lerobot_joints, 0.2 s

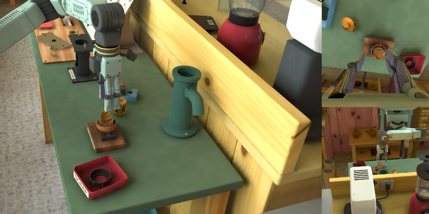R joints -36 112 74 104 64 98 -87, 645 -165 131, 0 0 -100, 24 -97 0, 57. Torso joints 545. Camera 495 -1085 718, 27 79 -54, 96 -27 8
{"j1.pos": -35.8, "j2.pos": 112.2, "j3.pos": 74.5, "j4.pos": 104.1, "j5.pos": 64.4, "j6.pos": 98.4, "j7.pos": -86.9, "grip.pos": 47, "t1.pos": 544.9}

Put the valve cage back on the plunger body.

{"j1.pos": -39.5, "j2.pos": 111.8, "j3.pos": 74.5, "j4.pos": 102.6, "j5.pos": 65.0, "j6.pos": 99.1, "j7.pos": -89.9, "grip.pos": 47, "t1.pos": 544.4}
